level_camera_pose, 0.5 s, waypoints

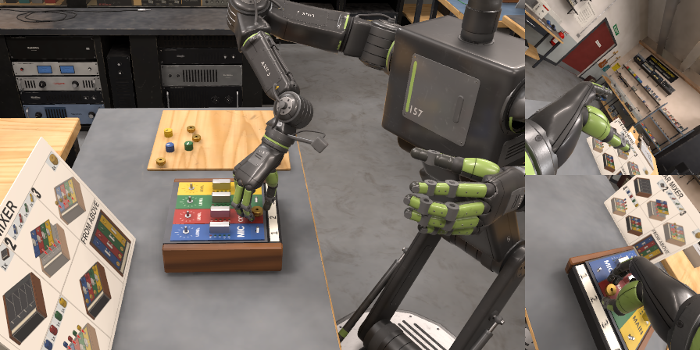R 2 691 907, 2 100 1, -78 2 -62, 32, tips 15 23 124, 23 70 125, 7 71 125, -10 40 66, -21 39 59. L 201 363 557, -96 -9 28, 27 13 96, 96, tips 15 12 123, 21 -106 124, 4 -106 125, -13 -107 122, -28 -104 102. Base. Camera 782, 1 55 83, 100 -2 0
R501673477502600501422502438032t500500500i500500500m500500500r500500500l500500500 L550591389404491528527513596096t500500500i500500500m500500500r500500500l500500500 B500500500

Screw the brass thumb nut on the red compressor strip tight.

R501673477502600500481500402032t501500500 L550591389404491528526513596096
